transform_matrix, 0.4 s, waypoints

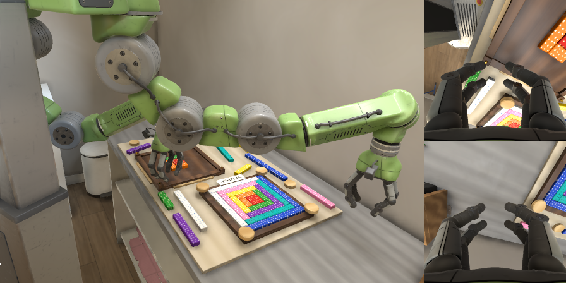R 390 -689 139, 0 0 -100, 13 99 0, 33, tips 18 -25 147, 18 25 147, -18 25 146, -18 -25 147. L 290 -117 69, -3 -6 -100, 100 0 -3, 33, tips 18 25 146, 18 -25 146, -18 -25 146, -18 25 146. Base. Camera -375 -681 594, 78 47 -42, 53 -84 5
right matrix: -0.991 0.133 -0.002 0.390 0.133 0.991 0.004 -0.689 0.003 0.004 -1.000 0.139; gripper: 0.033; thumb: 0.018 -0.025 0.147; index: 0.018 0.025 0.147; middle: -0.018 0.025 0.146; ring: -0.018 -0.025 0.147
left matrix: -0.006 1.000 -0.030 0.290 0.998 0.004 -0.057 -0.117 -0.057 -0.031 -0.998 0.069; gripper: 0.033; thumb: 0.018 0.025 0.146; index: 0.018 -0.025 0.146; middle: -0.018 -0.025 0.146; ring: -0.018 0.025 0.146
base: 0.000 0.000 0.000

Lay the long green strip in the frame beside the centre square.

right matrix: -0.991 0.133 -0.002 0.390 0.133 0.991 0.004 -0.690 0.003 0.004 -1.000 0.139; middle: -0.018 0.024 0.146
left matrix: 0.446 0.895 0.001 0.229 0.895 -0.446 0.002 -0.163 0.002 0.000 -1.000 0.051; ring: -0.018 0.024 0.146
